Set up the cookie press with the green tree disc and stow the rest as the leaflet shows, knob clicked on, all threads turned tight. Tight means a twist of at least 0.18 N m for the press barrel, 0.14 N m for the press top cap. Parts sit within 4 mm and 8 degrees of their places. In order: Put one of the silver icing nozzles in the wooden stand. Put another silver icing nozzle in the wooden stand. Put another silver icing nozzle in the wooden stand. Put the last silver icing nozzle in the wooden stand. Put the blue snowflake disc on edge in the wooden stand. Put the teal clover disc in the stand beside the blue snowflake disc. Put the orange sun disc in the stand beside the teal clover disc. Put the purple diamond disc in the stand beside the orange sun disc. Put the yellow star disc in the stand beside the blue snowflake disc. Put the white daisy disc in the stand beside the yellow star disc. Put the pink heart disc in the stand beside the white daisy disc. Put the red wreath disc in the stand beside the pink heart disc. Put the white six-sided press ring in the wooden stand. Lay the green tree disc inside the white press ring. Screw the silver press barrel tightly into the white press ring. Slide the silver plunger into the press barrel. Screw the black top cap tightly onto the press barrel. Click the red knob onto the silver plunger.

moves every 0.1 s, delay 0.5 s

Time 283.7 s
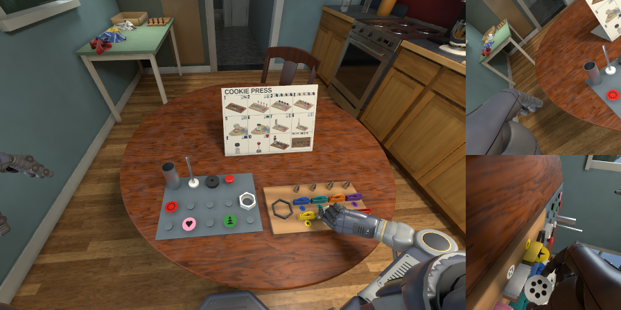C547 R580644321491552585401500489026t517518625i515574625m506545565r490543557l478541552e552635244 L401577295500600500508500400096t515512623i521394624m504394625r487393622l472396602e375580222

hold
hold
Rt502505499i500495499
Rt501502500i500498500
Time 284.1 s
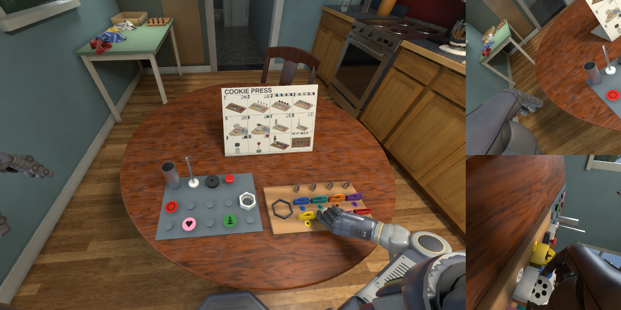C547 R580647321491552585401500489026t516518625i515575625m506545565r490543557l478541552e551635244 L401577296500600500508500400096t515512623i521394624m504394625r487393622l472396602e375580222

Rt500499500i500501500
Rt500498500i500502500
Rt500497500i500503500
Rt500496500i500504500
Rt501494500i501506500m500499504r500500502l501498502
Rt501496500m500500506r501497504l501498505
Ri500502500m500500506r501497504
